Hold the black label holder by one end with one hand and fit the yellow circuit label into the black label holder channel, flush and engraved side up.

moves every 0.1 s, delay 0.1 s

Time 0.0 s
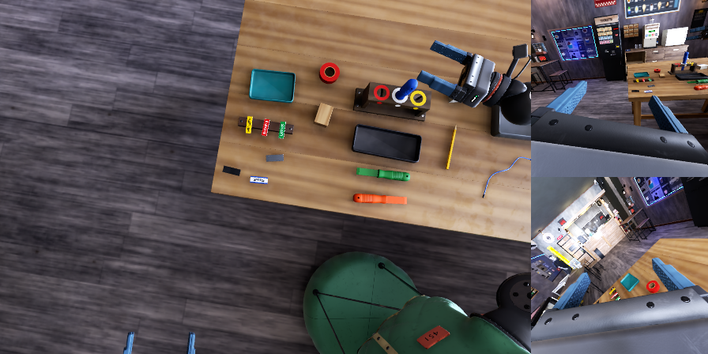C583 R585679339413509548547542578110e754664281 L447689195507507599594533491110e470794085

R500499499 L500499499
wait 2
R501499498e499501504 L500500498e506499500
Re499500505 Le510498500
Re499499507 Le513497500
Re499499507 Le513497500
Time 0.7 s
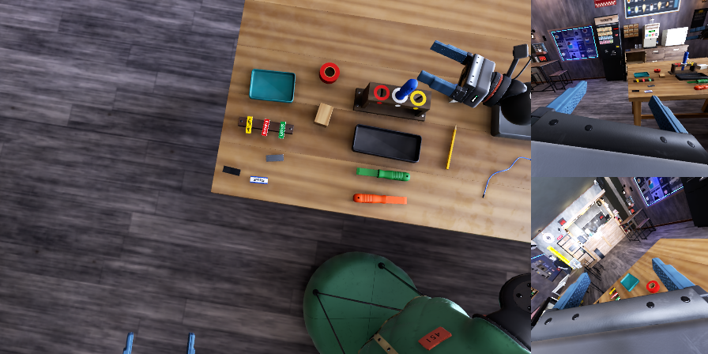C583 R585679339413509548547542578110e755663282 L447689195507507599594533491110e474793084

Re499498507 Le515495499
Re499497507 Le517494498
Re498495507 Le519493498
Re498494507 Le519492498
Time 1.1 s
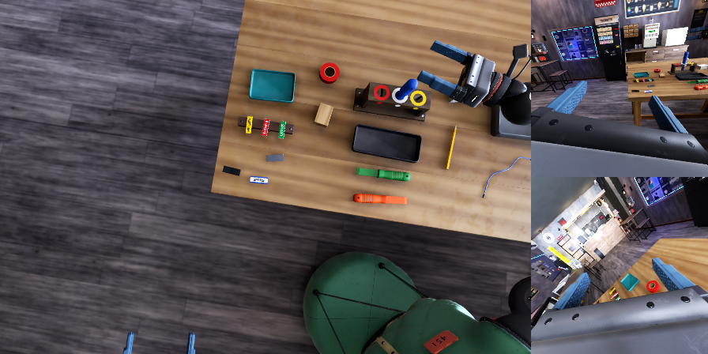C583 R585679339412509547547542578110e755661283 L447689195507507599594533491110e481791084

Re498493507 L500500499e520492499
Re498492507 Le520491499
Re498492507 Le520490498
Re497491506 Le519489498
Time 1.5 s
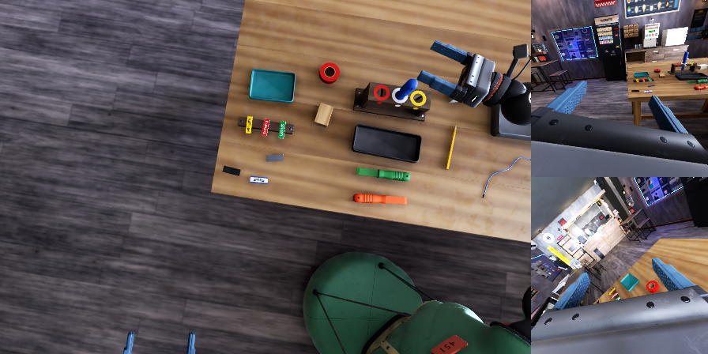C583 R585679339413509548547542578110e755658285 L447689195507507599594533491110e489787083

Re497490506 Le519489498
Re497490506 Le519489499
Re497490506 Le517489499
Re497492505 Le514490499
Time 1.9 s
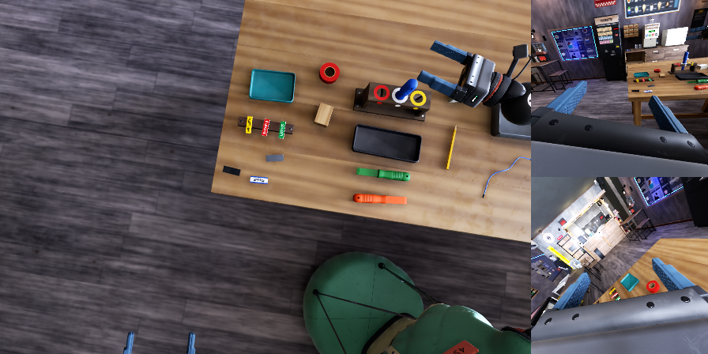C583 R585679339412509547547542578110e754653286 L447689195507507599594533491110e497783082

R500498499e497493505 Le511491499
Re498494504 L500498498e509492500
Re498495504 Le506494500
hold
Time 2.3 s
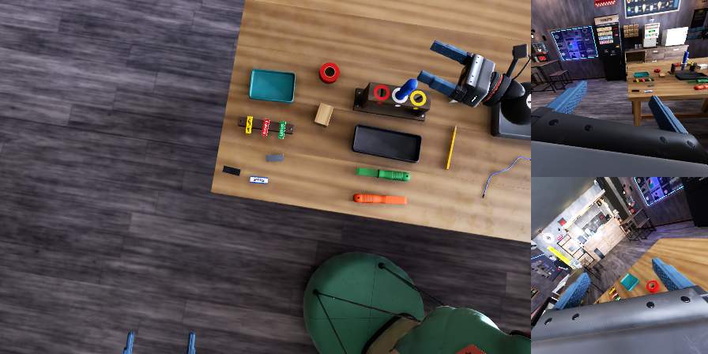C583 R585679339412509548547542578110e754649287 L447689195507507599594533491110e502780082

L500499499
hold
hold
hold
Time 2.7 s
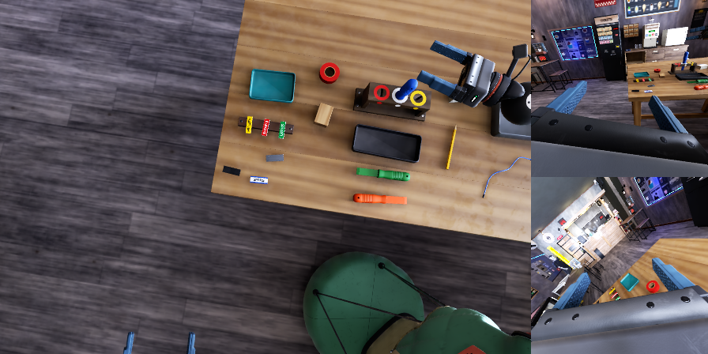C583 R585679339413509548547542578110e754649287 L447689195507507599594533491110e502779082

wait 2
Re500508502
hold
Re500511502
hold
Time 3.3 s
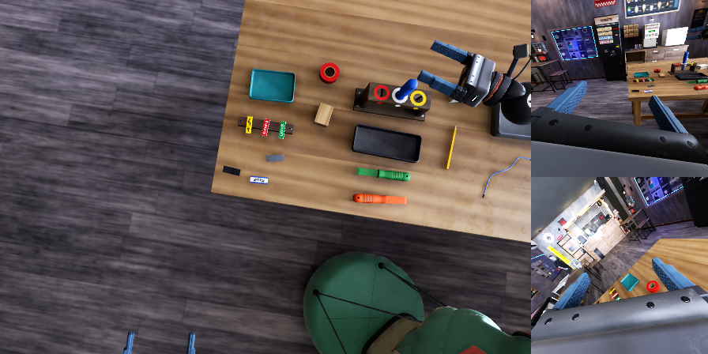C583 R585679339413510548547542578110e754651287 L447689195507507599594533491110e502779082

Re500511502
R500498498
Re500510502
hold
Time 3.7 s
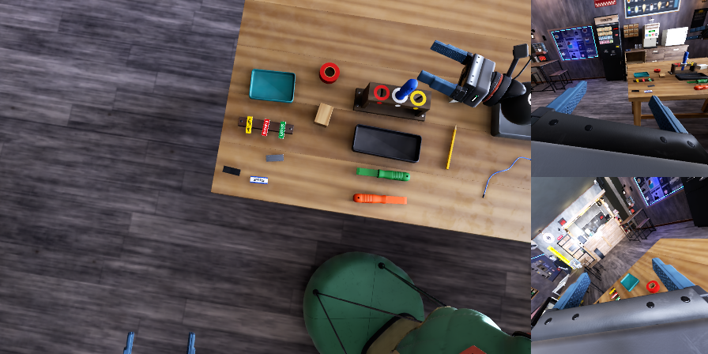C583 R585679339413510548547542578110e755655287 L447689195507507599594533491110e502779082

Re500510502
hold
Re500509502
hold
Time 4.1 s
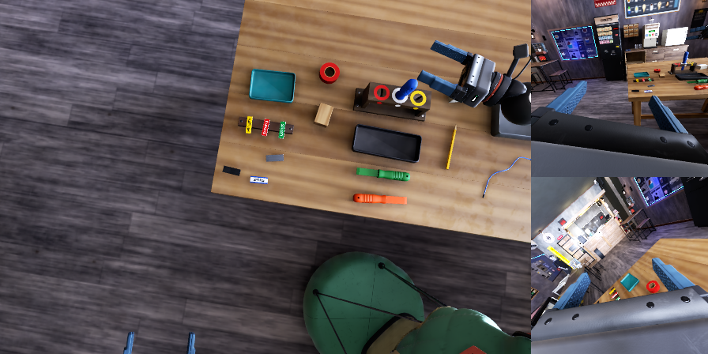C583 R585679339413510547547542578110e755658287 L447689195507507599594533491110e502779082

Re499508502
hold
Re499509502 Le498501501
hold
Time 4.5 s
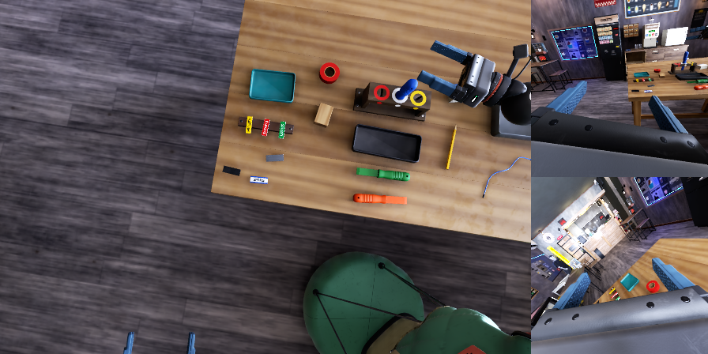C583 R585679339413510548547542578110e755660286 L447689195507507599594533491110e502779082

Re499508502 Le501500501
hold
Re499508502 Le500500501
hold
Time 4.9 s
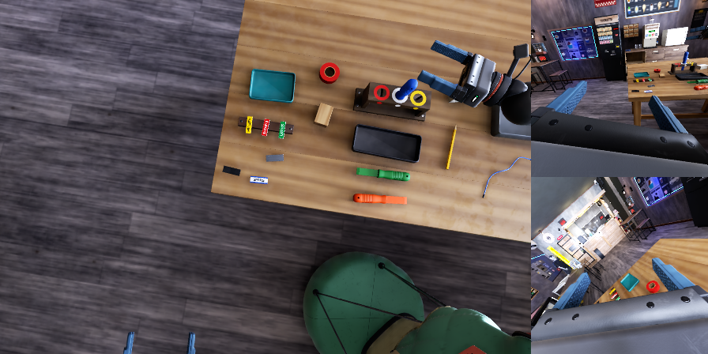C583 R585679339413510547547542578110e755663286 L447689195507507599594533491110e502779082

Re499508502 Le500500501
hold
Re498508501
hold
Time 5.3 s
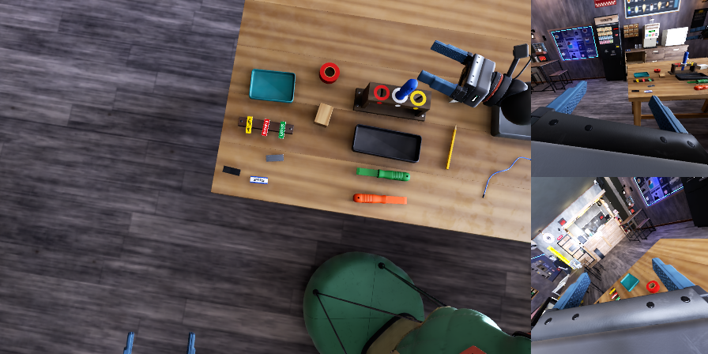C583 R585679339413510548547542578110e756666286 L447689195507507599594533491110e502779082

Re499508501
hold
Re497508502
hold
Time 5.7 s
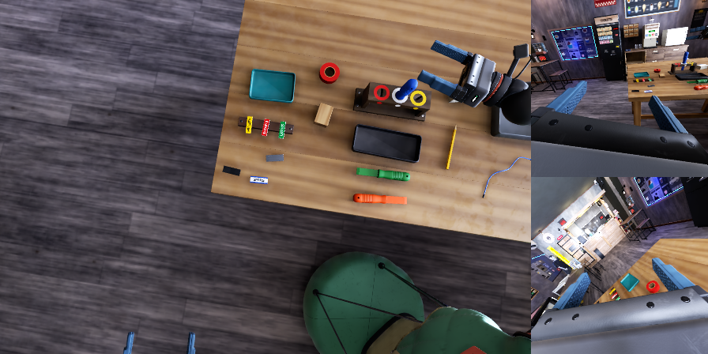C583 R585679339413509548547542578110e756669286 L447689195507507599594533491110e503779082

Re497508502
hold
Re499509501
hold
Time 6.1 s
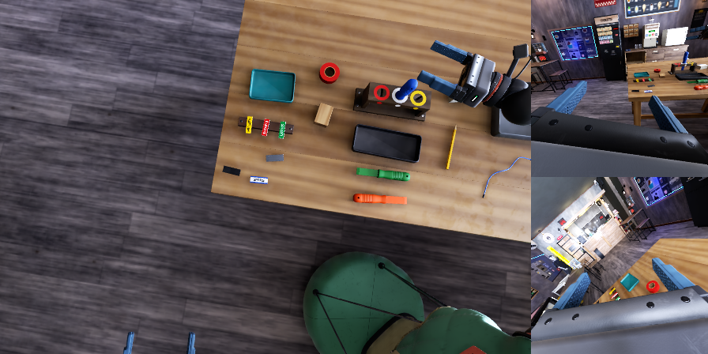C583 R585679339413509548547542578110e756672285 L447689195507507599594533491110e502779082

Re499510501
hold
Re499509501
Re498510501
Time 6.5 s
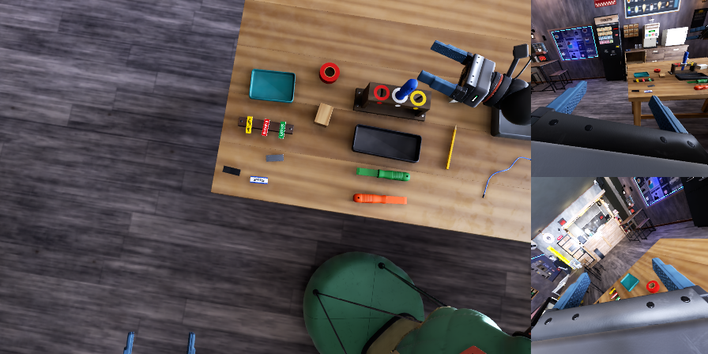C583 R585679339413509548547542578110e755676285 L447689195507507599594533491110e502779082

hold
Re499509501
R500499498e498511501
Re497512501
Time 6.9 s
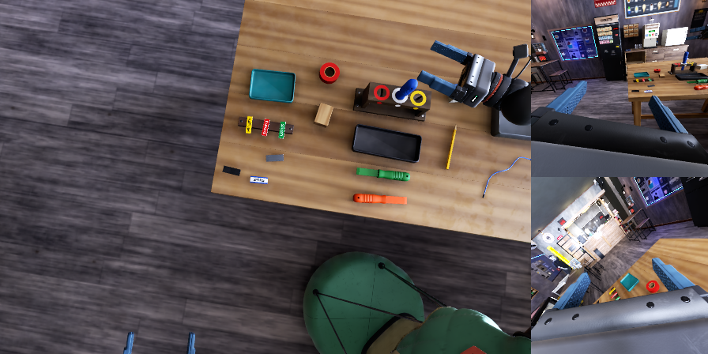C583 R585679339413509548547542578110e755681284 L447689195507507599594533491110e502779082

Re497510501
hold
Re499505501
hold
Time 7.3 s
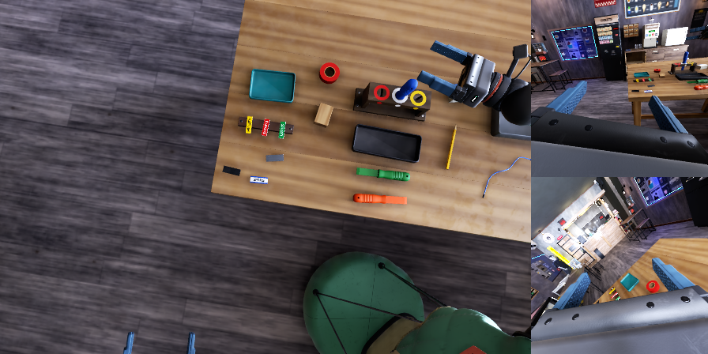C583 R585679339413509548547542578110e755684284 L447689195507507599594533491110e502779082

hold
hold
R493501495500499498500
R484506489501498497500e490474519
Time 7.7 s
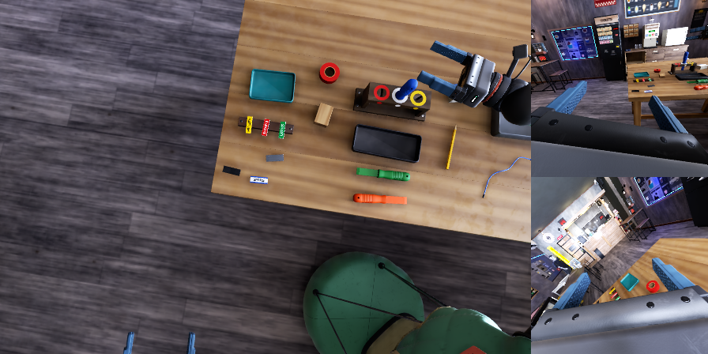C583 R584679339412510547547542578110e754684285 L447689195507507599594533491110e502779082

R470512482502496494500e480455533
R461516476502495492490e469445544
R455518473502494490500
R452521471502494490481
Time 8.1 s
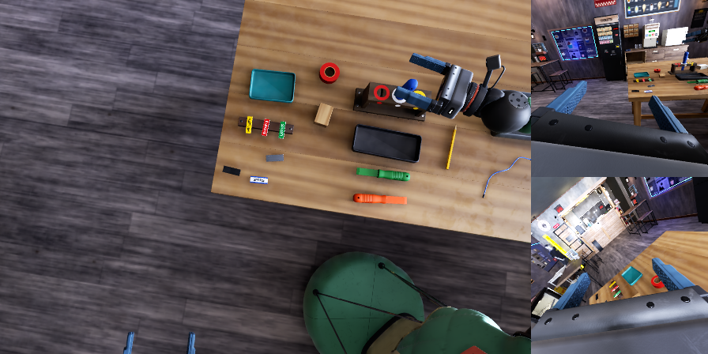C583 R569686330411518542545535582100e743664300 L447689195507507599594533491110e503779082

R453520472503494490500e442449548
R454520471502494490491e437452545
R455519472502495490500e435466541
R454520471502494489491e433480539 L501498499
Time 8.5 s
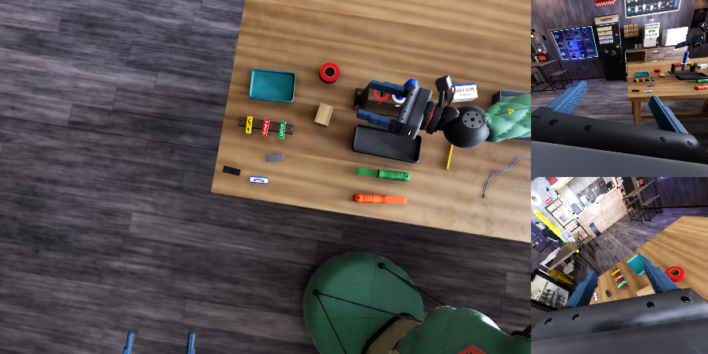C583 R550695319411529535543526587082e719646318 L447689195507507599594533491110e502779082

R454521472503494489500e435492536 L503502506499500499500
R455519473502494490490 L506504515497500499490
R454521471502494490500 L512508529495499498500
R455520472502494490491 L515511540493498498477
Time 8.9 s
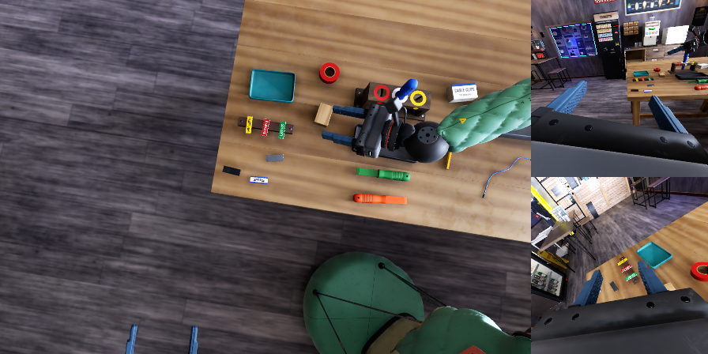C583 R531704308414541529538517591063e691641331 L449691202507511599595531490102e500778083

R456519473502494490500 L517513546493498497500
R456519473503494490491 L518513548492499497487e479499528
R456520472503494490500e420478507 L519513548492499497500
R456521472502494490491e417478501 L519513550491499496487
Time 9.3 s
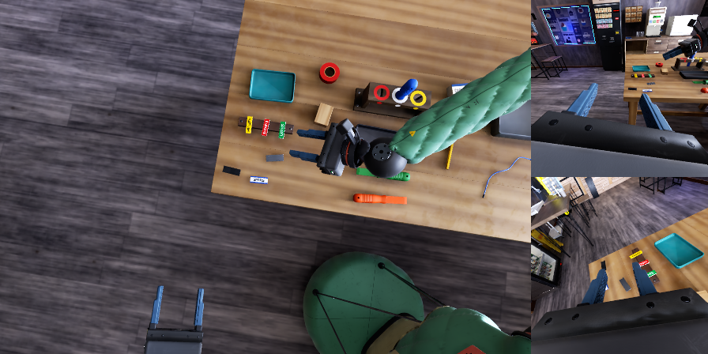C583 R512713297418552523532508594045e659632336 L456697222506522597596525489074e493777093

R457520474502494491500e423480497 L518513549491498496500
R457521475502494491496 L519514550491498497487
R460524479502495492500 L520514549492498497500
R464526483502497493500 L520513549492499497487e492500550
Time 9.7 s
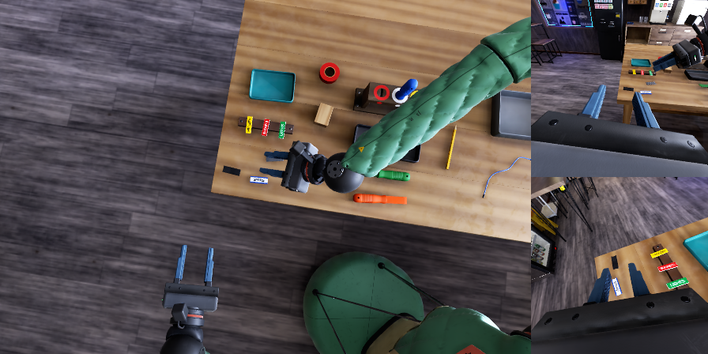C583 R494723287424562518525502597032e629625333 L463704242505533594598519488048e486777109

R471530491501498496500 L519512548492499497500e495500552
R476532498 L519512547492499497497
R485528503 L515509536493499497500
R490520502500500500500 L512505525495499498500
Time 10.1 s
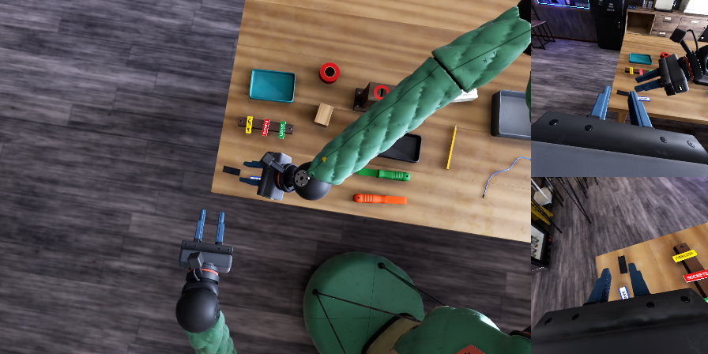C583 R483736285426565518523500597032e614632332 L470709261506543590598513488032e484777127

R495509500 L506501511
R499502499
hold
hold
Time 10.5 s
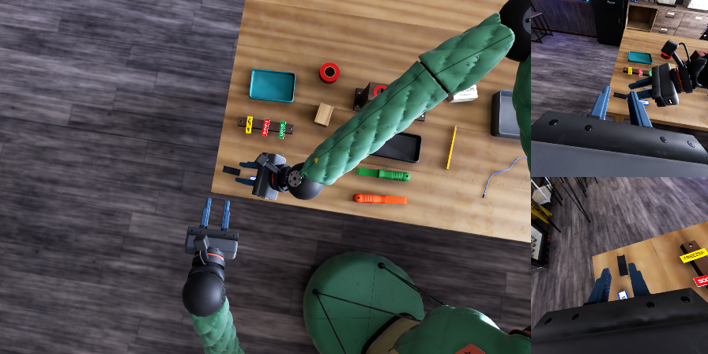C583 R482739285426565518523500597032e612634332 L471710264505545589599512488032e484776130

hold
hold
R501498500
L501497499
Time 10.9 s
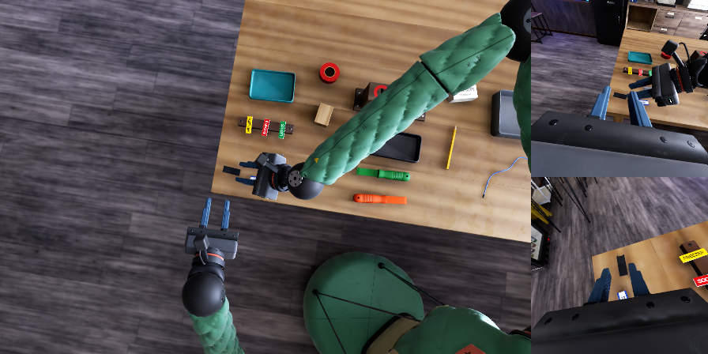C583 R482739285426565518523500597032e612634332 L471710264505545589599512488032e484776130

hold
hold
hold
R498505501500500500496
R495512502500499500494
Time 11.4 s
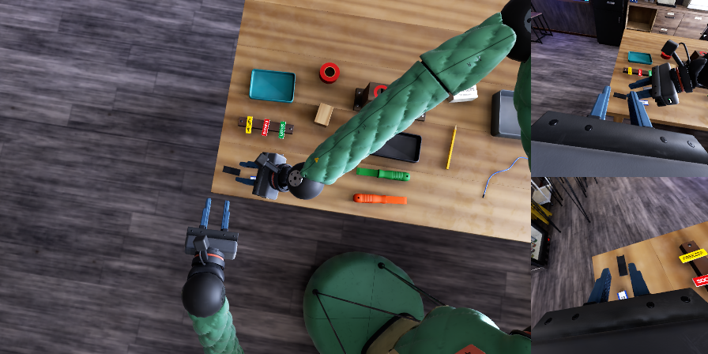C583 R482739285426565518523500597032e612634332 L471710264505545589599512488032e484776130

R493517503
R493517503
R494514502
R496509501
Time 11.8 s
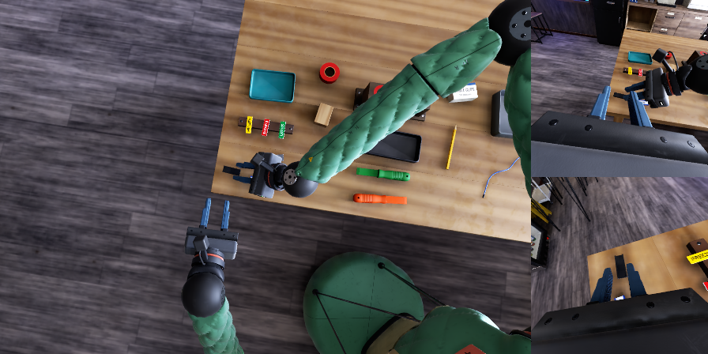C583 R478746287426565517522500597026e609640332 L471710264505545589599512488032e484776130

hold
hold
hold
hold
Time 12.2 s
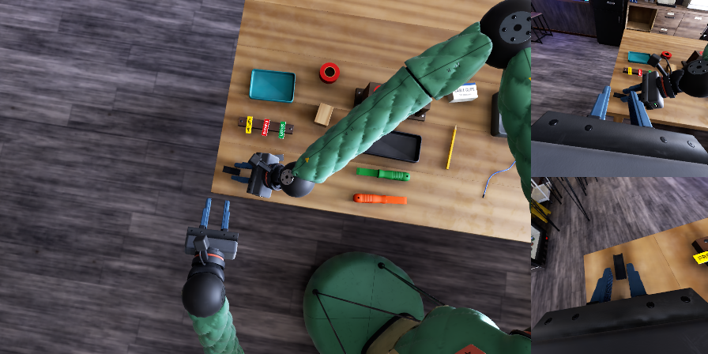C583 R478748287426565517522500597026e608641332 L471710264505545589599512488032e484776130

hold
R501499500500500500474
hold
hold
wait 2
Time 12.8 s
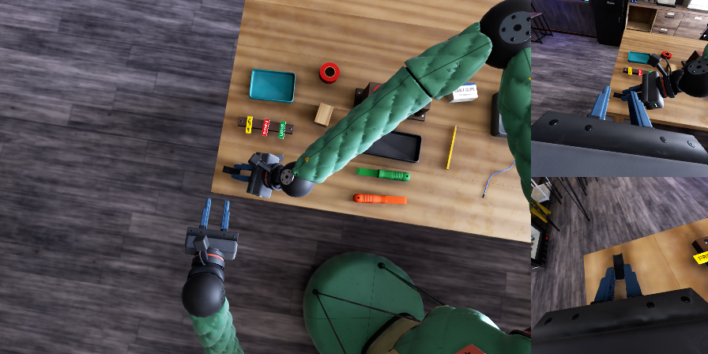C583 R478748287426565517522500597018e608642332 L471710264505545589599512488032e484776130

hold
R501495499
R501487499
R504481503500497500500 L503500503
R511480509500491500500 L506502510498500499500
R517482516500486500500 L510505523496499499500
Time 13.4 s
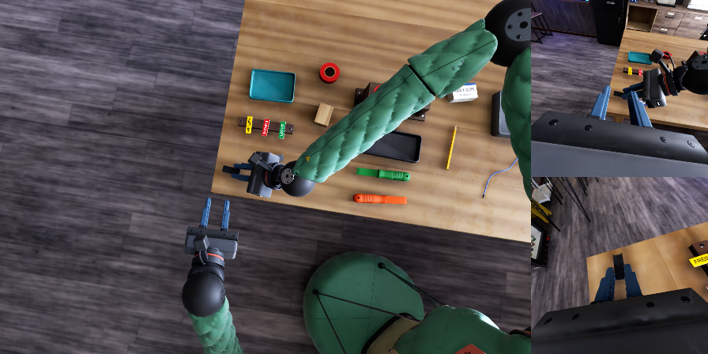C583 R478743288425565515520500598018e613635332 L472710265505545589599512488032e484776132

R521487519500483500500 L515509537494499498500e503497539
R523490520500482500500 L518513546492499497500e506497547
R523491519500482500500 L518513547492498497500e506494549
R522491519500482500500 L518513546492498497500e506493547
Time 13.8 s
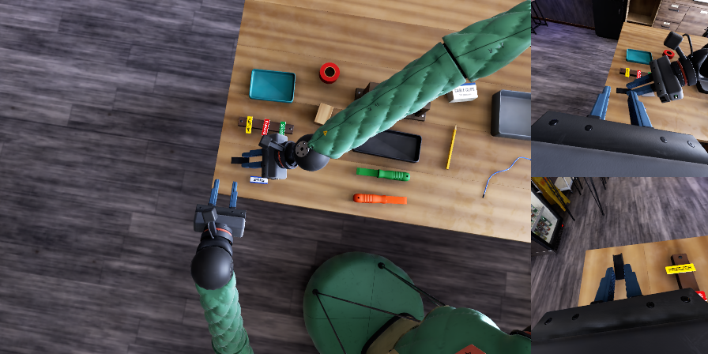C583 R487738296424565497496500600018e626626333 L477715281506553585599507489032e486775149

R522491519500481500500 L517514546492498497500e508493545
R523491518500481499500 L516517543493499497500e509493540
R523491518500481499500 L514520540495499498500e511495533
R523491518500482499500 L510525533496499498500e512499522
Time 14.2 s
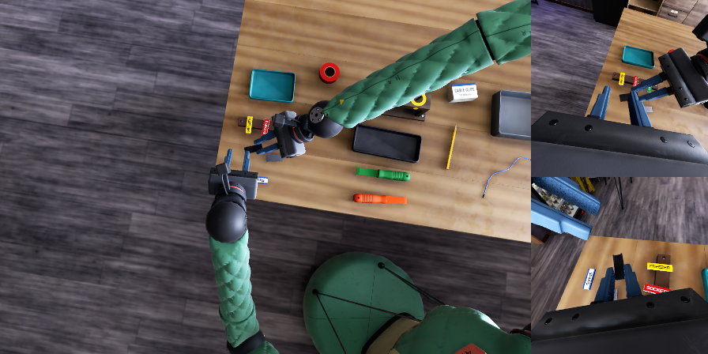C583 R496735304428565477469500595018e633616331 L484722300507561579599502490032e489772165

R522491519500482500500 L506529526e512502512
R522491519500482500500e509503502 L503529519e511504505
R523493518500482500500e511511505 L501523512e508504502
R520493515500485499500e510514506 L501514507500500500500
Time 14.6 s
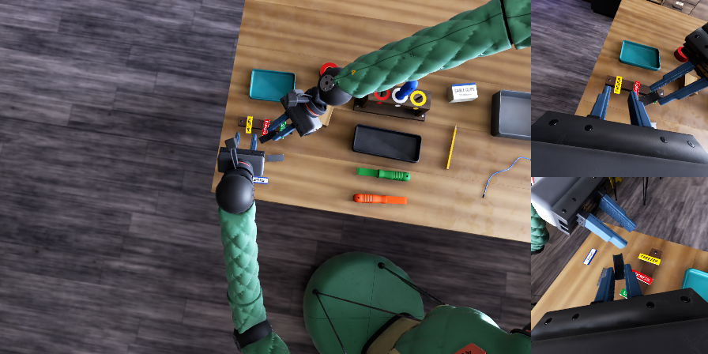C583 R506732312436565459446500584018e639614330 L486734311507564577600500491032e494774167

R514494511500489499500e507515506
R508496505500493500500e501514505
R503498501 L499498498
hold
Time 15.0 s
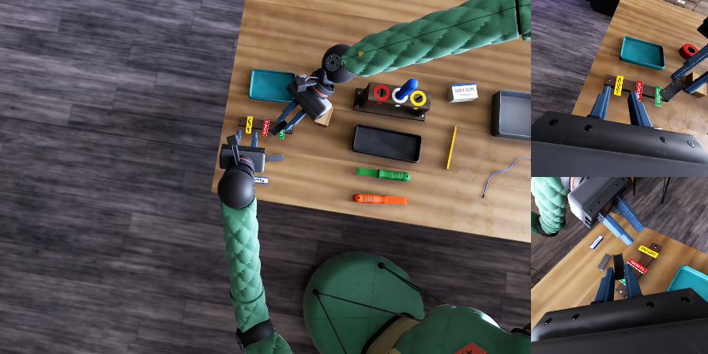C583 R511730317443565450434500575018e643617332 L487737312507564577600500491032e494774167

hold
R500498499
hold
hold
R499498497 L500498498
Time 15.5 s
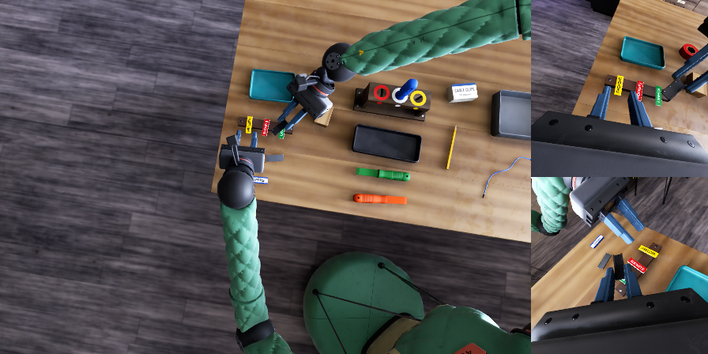C583 R511730317442565450434500575018e643617332 L487737312507564577600500491032e494774167

hold
R499498498
hold
hold
L500505503500500500496
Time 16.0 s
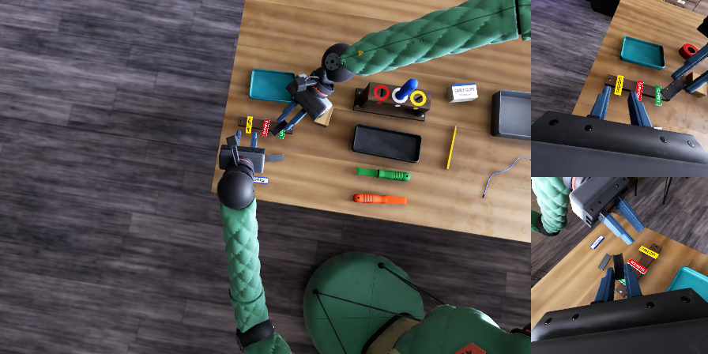C583 R510730317443565450434500575018e643617332 L486737312507564577600500491032e494774167

L501511507500500500494
L501516509
L502517510
L501514507
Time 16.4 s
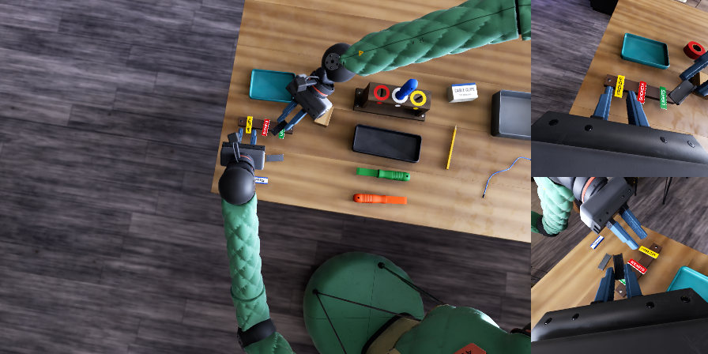C583 R510730317442565450434500575018e643617332 L487743316507564577600500491026e496775168

L501508504
L500503501
hold
hold
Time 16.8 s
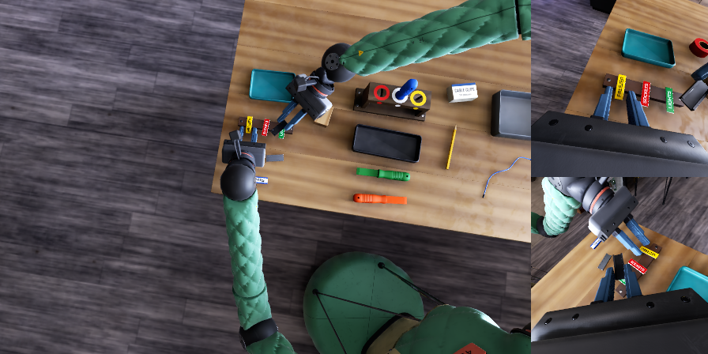C583 R511730317442565450434500575018e643617332 L487746318507564577600500491026e496775168

L500500500
L500502500501500500500
L500501500
hold
hold
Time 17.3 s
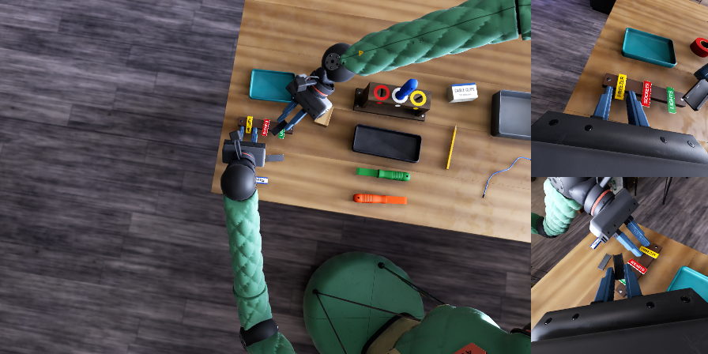C583 R511730317442565450434500575018e643617332 L487747318507563577600500491026e497775167

L500498499500500500474
hold
hold
hold
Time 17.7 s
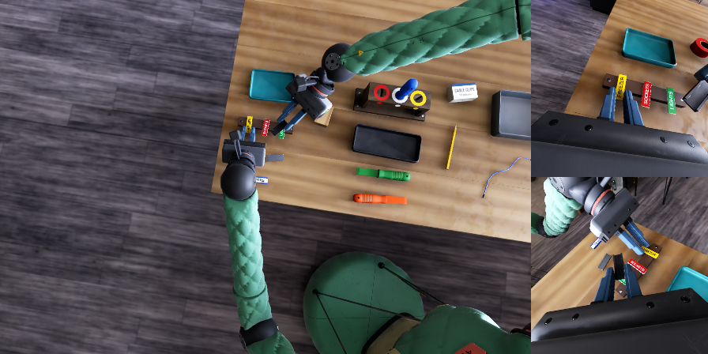C583 R510730317442565450434500575018e643617332 L487747318507563577600500491014e497775167

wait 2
L500494498
L500486498e500497509
R497499496 L498481493500504500500
R493500492e492513504 L494482484500511500500
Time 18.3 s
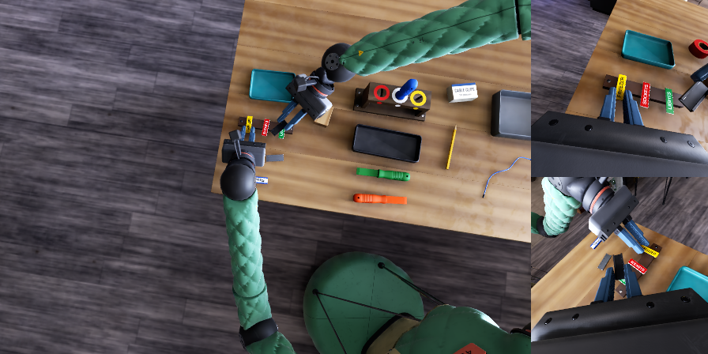C583 R510730317442565450434500575018e642617332 L487744318508563577600500490014e496774169

R487502487e490519506 L489486475500516500500
R483503485e487521506 L488490470500519500500
R482503483501499500500e484522506 L488494469500520500500
R482503483e483520505 L487495468500521500500
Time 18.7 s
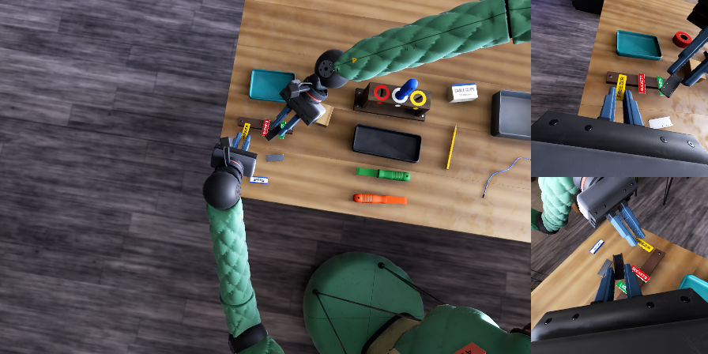C583 R505732312443565450434500575018e639622333 L483739308524563573595501468014e485771161

R482504483e482521505 L488495469500521499500
R482504483500500499500e482521504 L487494468500521499500
R483503483e481519503 L487494468500521500500
R485502485e481512501 L487495467500520500500
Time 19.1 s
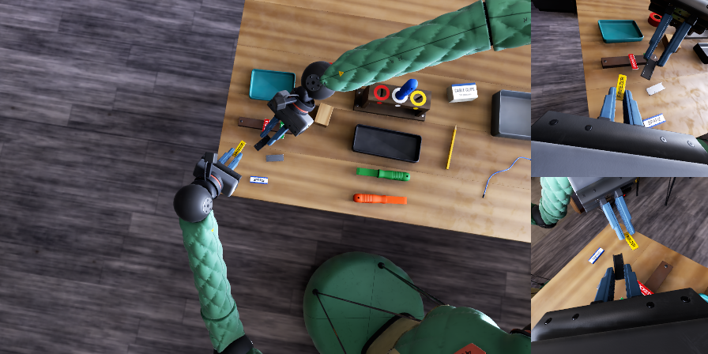C583 R497734305444566450434500575018e634628334 L478737295544563563582500442014e475766154

R490501490 L491495473500518500500
R495499495 L498496484500513500500
L505497495500509500500
R501498499 L509498503
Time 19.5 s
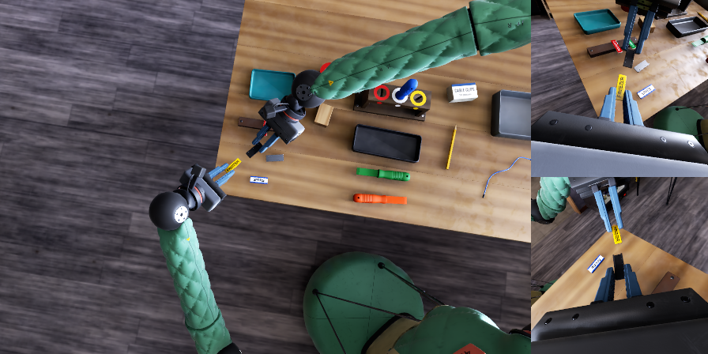C583 R494735302444566450434500575018e631628334 L475736287557563552567501426014e471763152

L509498506
R501499499 L505499504
L502499501
R500499498501499500500
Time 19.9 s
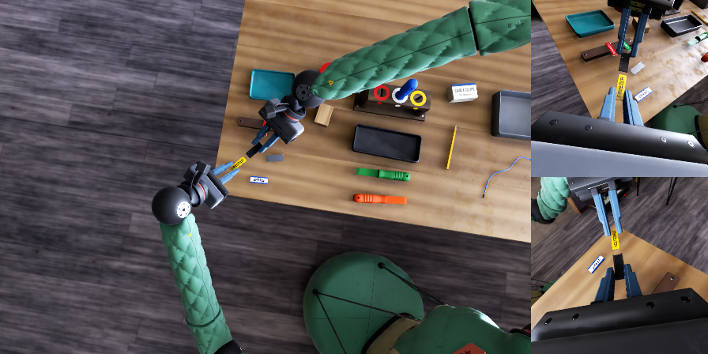C583 R494735302444566450434500575018e631628334 L478736289558563551565501424014e471763153

hold
hold
hold
hold
R500498499 L502500500499499500500
